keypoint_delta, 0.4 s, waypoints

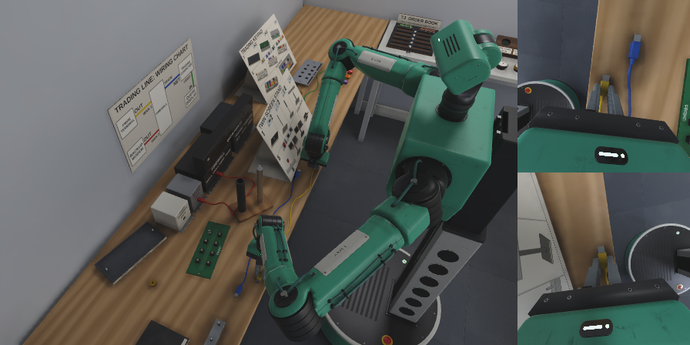R 235 1177 1083, 13 94 31, 91 0 -40, 14. L 0 1178 586, -14 95 -29, -90 0 44, 14. Base. Camera 1192, 0 75 66, 100 1 0

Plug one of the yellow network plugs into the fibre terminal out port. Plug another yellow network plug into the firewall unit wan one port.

R478368451476499495454499524 L506369511488499524451499522 B500500500
